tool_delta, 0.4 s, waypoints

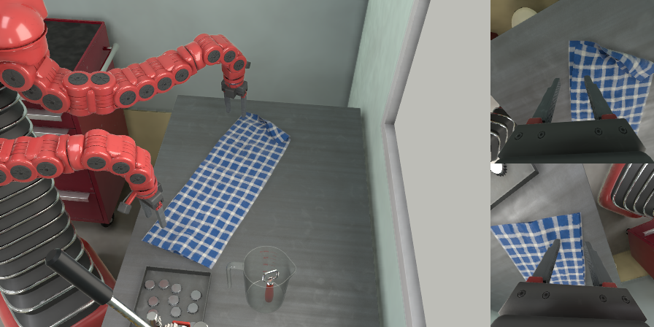R -245 1122 887, 6 99 9, -78 -1 62, 48. L -22 1122 1370, 4 100 9, 91 0 -42, 48. Camera 1184, 1 71 70, 100 -1 0

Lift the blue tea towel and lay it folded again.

R498497511502498506500 L503512511500507502500
